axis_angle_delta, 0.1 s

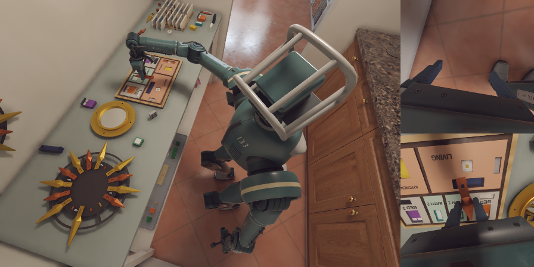R 540 -491 904, 0 1 -100, 15 99 1, 29. L 96 375 295, -1 1 -100, 0 -100 -1, 110. Base. Camera 308 311 1664, -8 -47 -88, -100 7 5

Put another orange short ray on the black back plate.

right position: 2.0 0.4 0.0; rotation: -0.02 -0.05 1.00 9.5; gripper: 1.9
left position: 0.0 0.0 0.0; rotation: -0.27 -0.95 0.12 0.1
base: 0.0 0.0 0.0
